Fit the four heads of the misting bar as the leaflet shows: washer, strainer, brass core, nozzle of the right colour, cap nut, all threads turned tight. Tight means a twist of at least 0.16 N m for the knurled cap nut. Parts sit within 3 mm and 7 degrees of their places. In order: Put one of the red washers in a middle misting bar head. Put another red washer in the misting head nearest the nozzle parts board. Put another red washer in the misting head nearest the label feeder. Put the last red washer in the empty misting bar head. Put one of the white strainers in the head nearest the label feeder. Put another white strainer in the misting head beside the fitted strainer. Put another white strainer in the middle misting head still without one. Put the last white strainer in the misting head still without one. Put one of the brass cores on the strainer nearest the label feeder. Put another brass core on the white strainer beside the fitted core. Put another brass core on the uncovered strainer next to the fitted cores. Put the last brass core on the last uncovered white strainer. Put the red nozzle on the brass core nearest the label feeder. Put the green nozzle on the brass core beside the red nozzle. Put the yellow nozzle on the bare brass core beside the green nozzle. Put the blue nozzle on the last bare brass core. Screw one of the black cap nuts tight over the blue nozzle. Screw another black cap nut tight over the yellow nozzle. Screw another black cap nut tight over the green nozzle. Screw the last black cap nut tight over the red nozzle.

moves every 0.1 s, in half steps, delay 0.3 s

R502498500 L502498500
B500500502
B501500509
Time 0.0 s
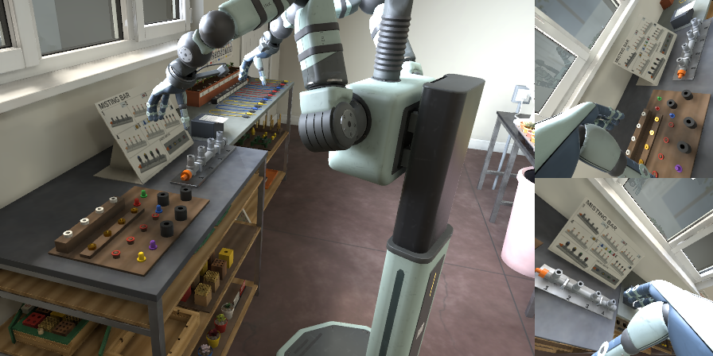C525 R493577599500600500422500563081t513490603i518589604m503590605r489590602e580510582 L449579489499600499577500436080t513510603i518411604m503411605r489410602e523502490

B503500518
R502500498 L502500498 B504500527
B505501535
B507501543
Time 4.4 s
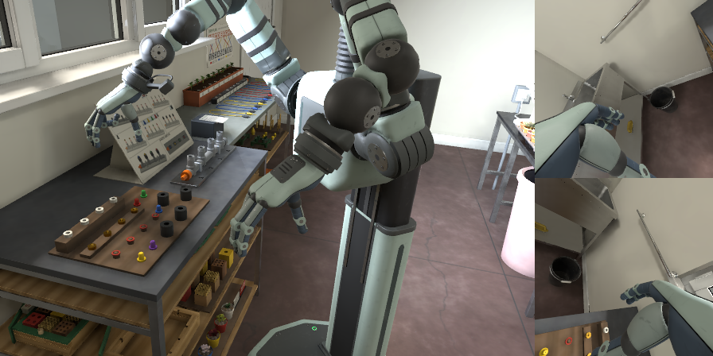C525 R426582460500600500409500458071t513497604i520579606m505583605r491533556e478511530 L505579372500600499591500541080t513510603i518411604m503411605r489410602e537502439

R506570574498506502500t500511500i500490500m500489500
R507564582500506502500t500510500i500496500m500495500
R507564584500506500500t500503500i500497500m500495500
R506566580500506500500t500503500m500496500
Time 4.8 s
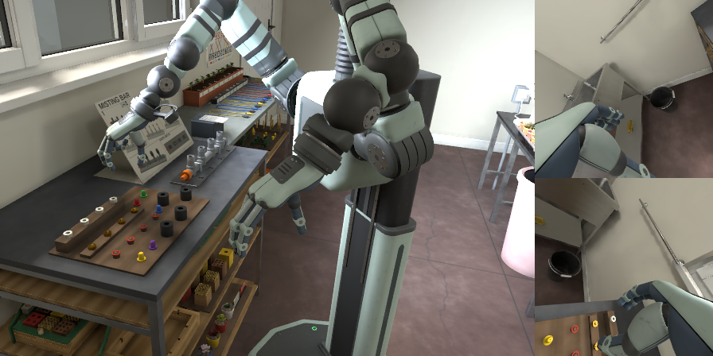C525 R427599470499600500408498461045t513509605i520565606m505569605r491533556e473515534 L505579372500600499591500541080t513510603i518411604m503411605r489410602e537502438

R504570578500506502500t500503499i500496499m500497499e474540550
R504570576498506502500t500499500i500499500m500499500e474546552
R506572574500506502500t500501500e476548552
R506572574500506502500t500508499i500497500m500496500r500501499e480552550
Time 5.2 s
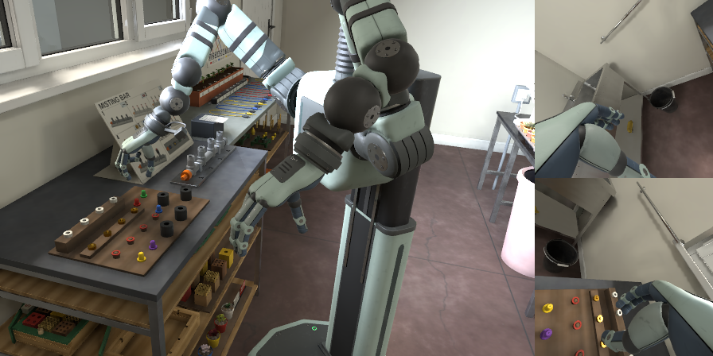C525 R427614488498600499406497465034t513515605i520561606m505562605r491533556e468521545 L505579372500600499591500541080t513510603i518411604m503411605r489410602e537502438

R506574572500506500500t500502500i500501500m500499500e484556553
R507572568500506500500
R505564558500504502500
R504558546500504502500t500498500m500501500r500499501
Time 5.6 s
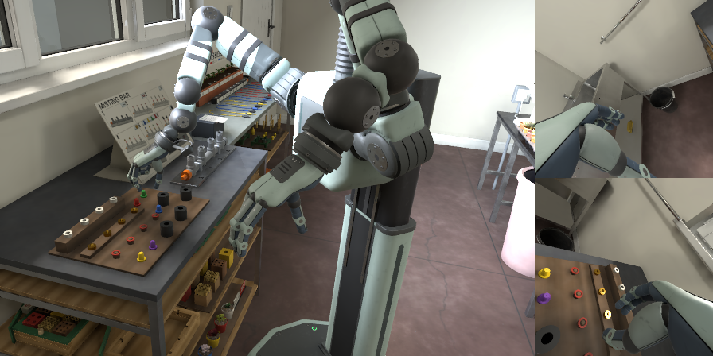C525 R428630504496600499405496470027t513520604i520559605m505560605r491534555e463531557 L505579372500600499591500541080t513510603i518411604m503411605r489410602e537502438

R502550530
R503542516
R502530506
R502518502
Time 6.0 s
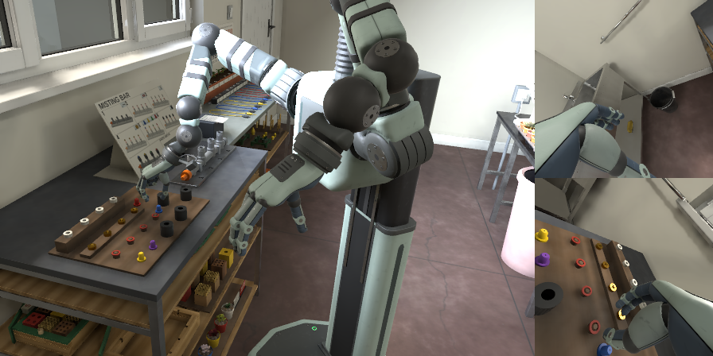C525 R428645516496600499404496473030t513518604i520561605m505561605r491534555e462543568 L505579372500600499591500541080t513510603i518411604m503411605r489410602e537502439

hold
hold
hold
hold
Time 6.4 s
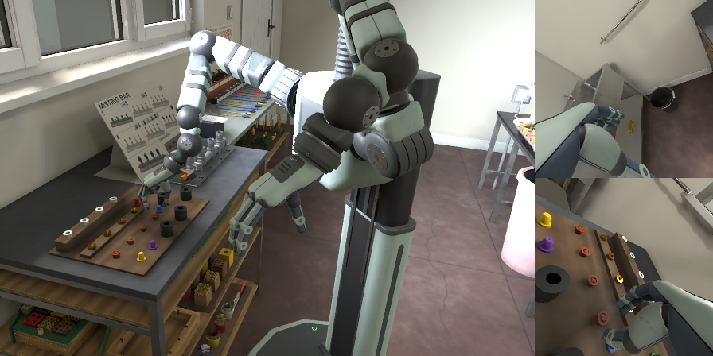C525 R428651517496600499404496473031t513518604i520561605m505561605r491533556e460548569 L505579372500600499591500541080t513510603i518411604m503411605r489410602e537502439

R504498498
R504496496
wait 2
R500508498
R498520496
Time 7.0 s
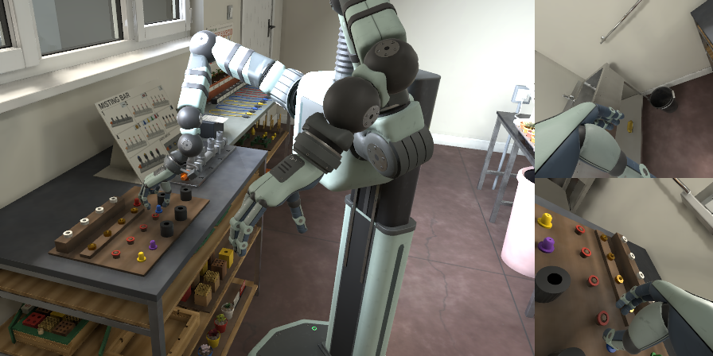C525 R428651516496600499404496473031t513518604i520561605m505561605r491533556e460548568 L505579372500600499591500541080t513510603i518411604m503411605r489410602e537502439

R496526496
R498526498
R500520498
R502512500
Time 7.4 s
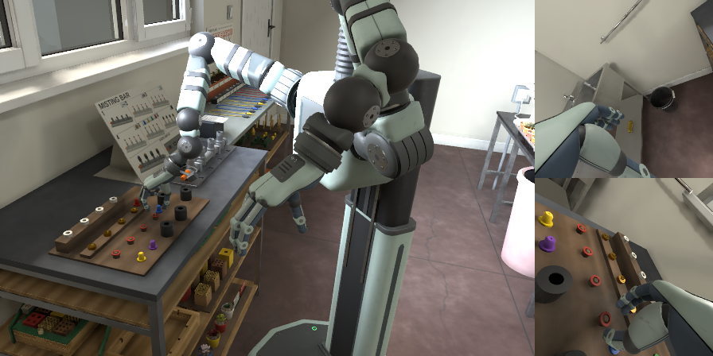C525 R428653516496600499404496473031t513518604i520561605m505561605r491533556e459550567 L505579372500600499591500541080t513510603i518411604m503411605r489410602e537502439

hold
hold
hold
Rt500503500i500496500m500497500
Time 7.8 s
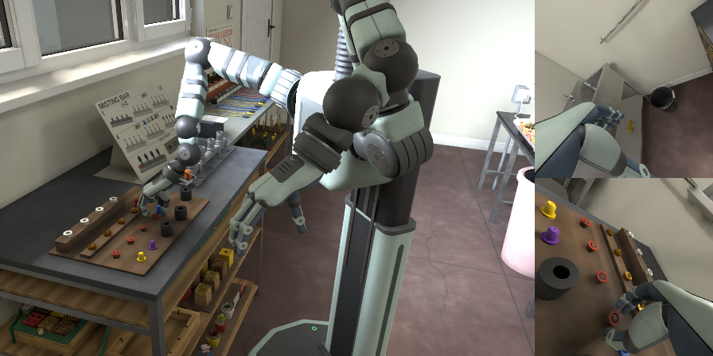C525 R427657515496600499404496473031t513518604i520561605m505561605r491533556e457553565 L505579372500600499591500541080t513510603i518411604m503411605r489410602e537502439

Rt500506500i500495500m500493500
Rt500509500i500495500m500495500
Rt500504500i500495500m500495500
Rt500503500i500495500m500495500
Ri500497500m500498500
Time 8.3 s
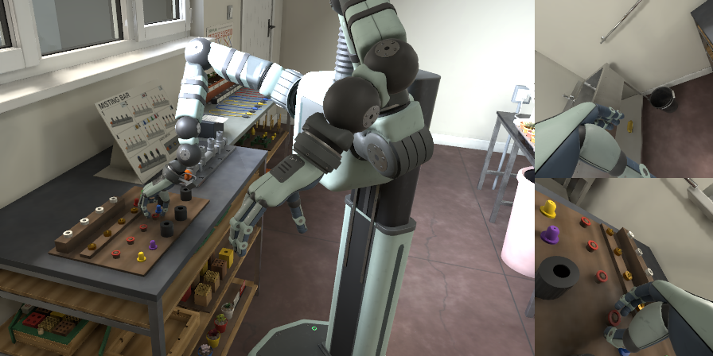C525 R427658515496600499404496473023t513521604i520557605m505557605r491533556e457553565 L505579372500600499591500541080t513510603i518411604m503411605r489410602e537502439

Ri500499499r500501499
Ri500500499r500500498
Rt501504499i500498499m500499499
Rr500500498
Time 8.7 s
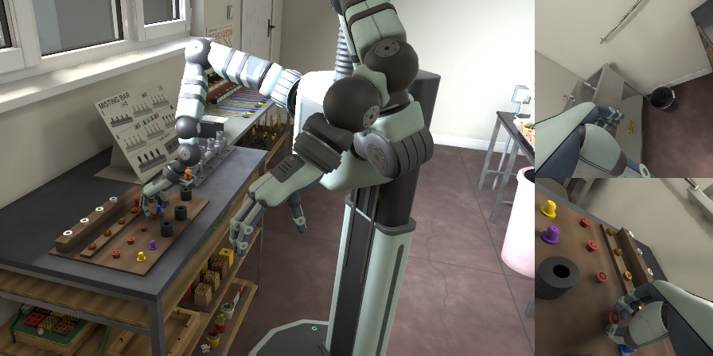C525 R427658515496600499404496473017t512524605i520554606m505553605r491533556e457553565 L505579372500600499591500541080t513510603i518411604m503411605r489410602e537502439

Rm500499500
hold
hold
Rr500500499
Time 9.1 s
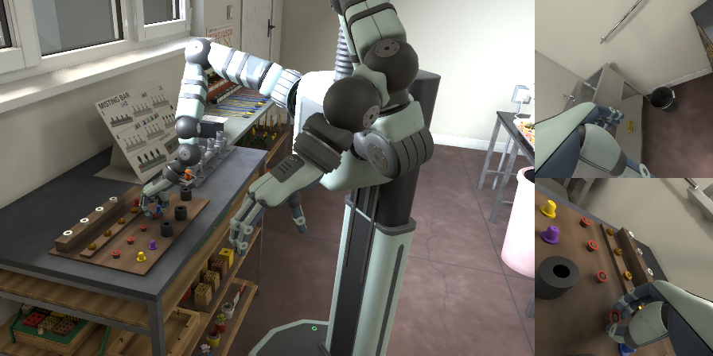C525 R427658515496600499404496473016t513525604i520555605m505552604r491534554e457553565 L505579372500600499591500541080t513510603i518411604m503411605r489410602e537502439

R504496500
R504486500
R502470504
R500454520500502500500e525474536
R495446541500506500500e539474557
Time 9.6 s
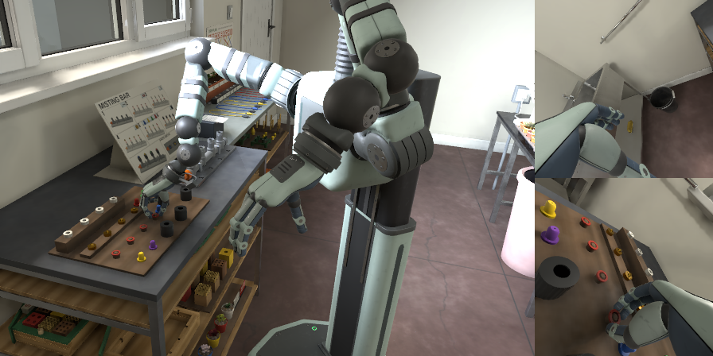C525 R427657515496600499404496473015t513525604i520555605m505552605r491534552e457553565 L505579372500600499591500541080t513510603i518411604m503411605r489410602e537502439

R491462569500510500500
R487482593500512500500
R486494603500512500500
R488498601500512500500
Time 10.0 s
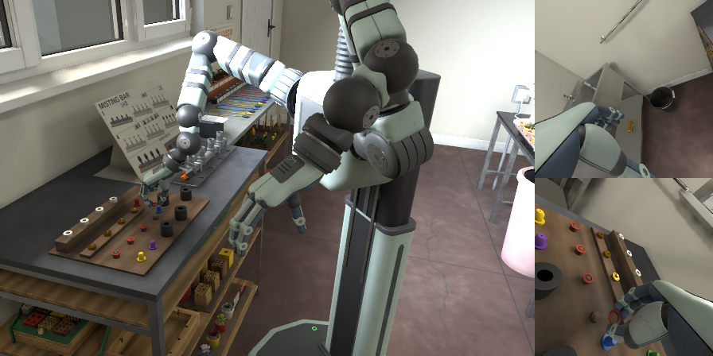C525 R427648520496600499403495475015t513525604i520555605m505552605r491534552e462548573 L505579372500600499591500541080t513510603i518411604m503411605r489410602e537502439

R490498599500512500500e542478529
R490492601502512500500e517438489
R492486605502514500500e506430471
R496482605502516500500e499438464
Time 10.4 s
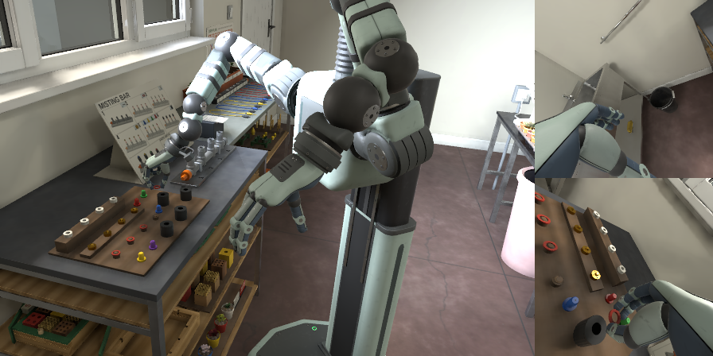C525 R423646542496600499401496484015t513525604i520555605m505552605r491534552e477551591 L505579373500600499591500541080t513510603i518411604m503411605r489410602e537502438

R502476604502518500500e495446460
R508470604500518502500e493452456
R516464597500520502500e492456454
R523456592500522500500e492460452
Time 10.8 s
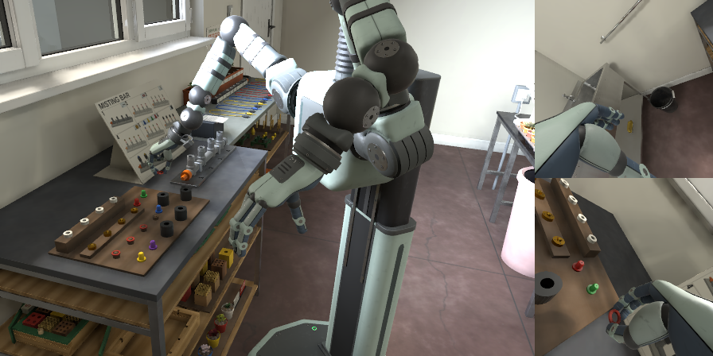C525 R421644565496600500400496494015t513525604i520555605m505552605r491534552e480537587 L505579372500600499591500541080t513510603i518411604m503411605r489410602e537502438

R533446586500522500500e492462450
R540440579502522500500e490466449
R546442575502524500500e492474454
R550444574500524502500e495482466
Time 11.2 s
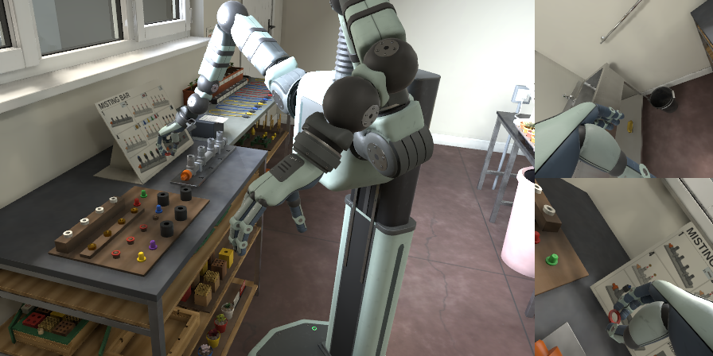C525 R424637587496600500401496509015t513525604i520555605m505552605r491534552e478527577 L505579373500600499591500541080t513510603i518411604m503411605r489410602e537502438

R554454576500524500500e501490486
R558464580500524500500e500498500
R562482579500522500500e497512516
R564500577500522500500
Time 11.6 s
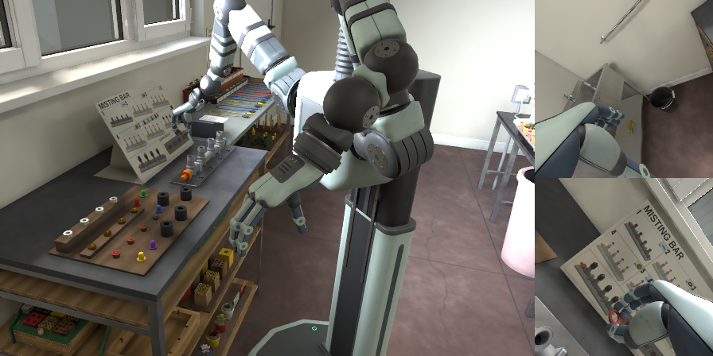C525 R434624604496600501404496527015t513525604i520555605m505552605r491534552e477521567 L505579372500600499591500541080t513510603i518411604m503411605r489410602e537502438

R562514569500518500500
R553522556502514500500e501530538
R539530539502510500500e486538527
R524534524500508500500e490536525
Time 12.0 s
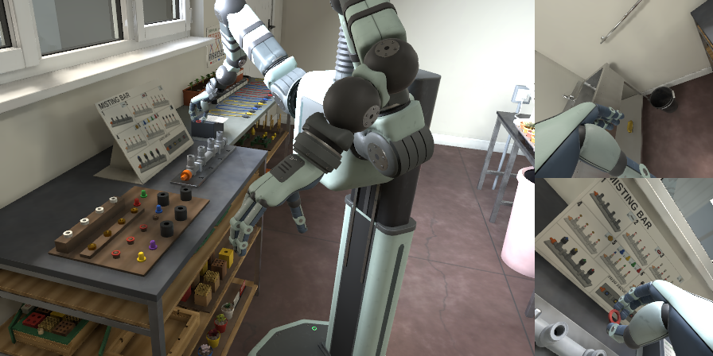C525 R447620622496600502410496544015t513525604i520555605m505552605r491534552e478522571 L505579372500600499591500541080t513510603i518411604m503411605r489410602e537502438

R513528511
R506518502
R504508500
hold
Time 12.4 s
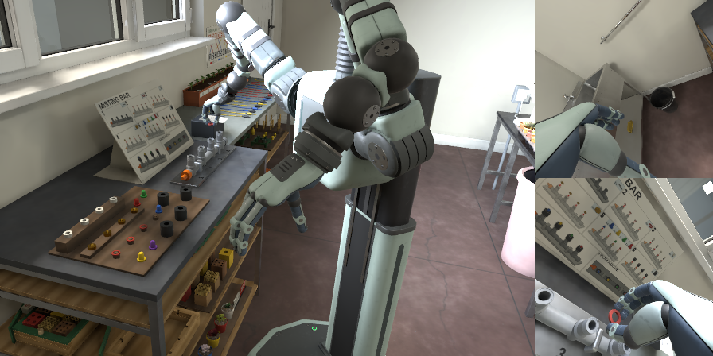C525 R455627631496600502414496551015t513525604i520555605m505552605r491534552e477529579 L505579372500600499591500541080t513510603i518411604m503411605r489410602e537502438

hold
hold
R500506498
R498514498
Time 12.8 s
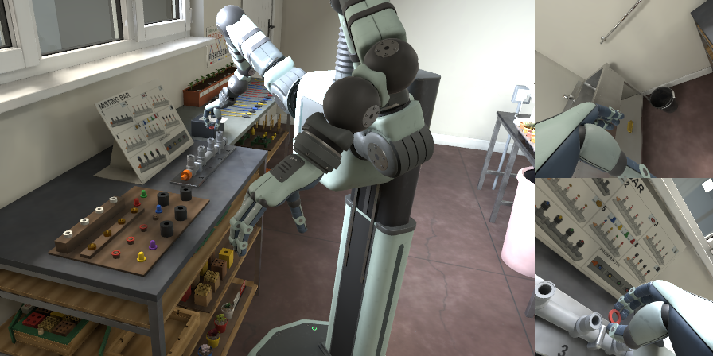C525 R456630632496600502414496551015t513525604i520555605m505552605r491534552e478531580 L505579372500600499591500541080t513510603i518411604m503411605r489410602e537502438

R498526498
R498532498
R500530498
R502524500
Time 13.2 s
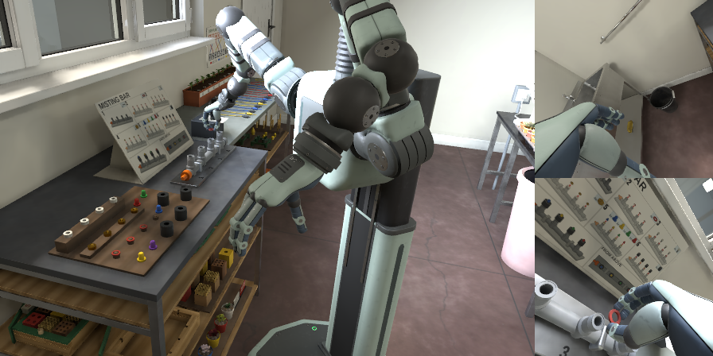C525 R455632632496600502414496551015t513525604i520555605m505552605r491534552e477532581 L505579372500600499591500541080t513510603i518411604m503411605r489410602e537502438

R502514500
R504508498
R502504498
hold
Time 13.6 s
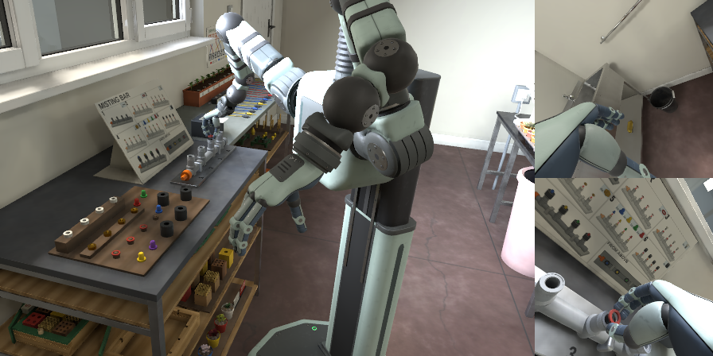C525 R454639632496600502414496551015t513525604i520555605m505552605r491534552e477536584 L505579372500600499591500541080t513510603i518411604m503411605r489410602e537502438

hold
hold
R502498500500498500500t501501500i500499500
R502498500500496500500t500501500i500499500
